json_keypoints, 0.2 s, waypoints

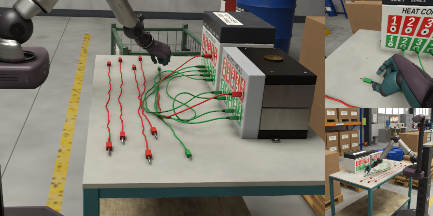R 586 320 48, 5 58 -82, 100 -8 0, 12, tips 15 27 124, 15 66 125, 7 43 74, -10 40 66, -21 39 60. Base. Camera 357 -1601 574, 12 93 -36, 99 -11 5
{"arm": {"points": [580.2, 250.6, 146.0, 569.7, 321.1, 48.1, 601.9, 318.6, 48.2], "thumb": [15.3, 27.5, 124.1], "index": [15.2, 66.2, 125.3], "middle": [6.6, 43.2, 74.1], "ring": [-9.7, 40.2, 66.1], "little": [-21.3, 39.1, 59.8]}, "base": [0.0, 0.0, 0.000]}

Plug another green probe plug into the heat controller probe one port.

{"arm": {"points": [583.0, 275.5, 126.0, 572.5, 346.0, 28.1, 604.7, 343.5, 28.2], "thumb": [15.5, 28.1, 124.2], "index": [14.6, 66.3, 125.0], "middle": [6.5, 43.7, 73.7], "ring": [-9.9, 40.8, 65.6], "little": [-20.8, 39.3, 59.2]}, "base": [-0.3, 0.1, 0.000]}
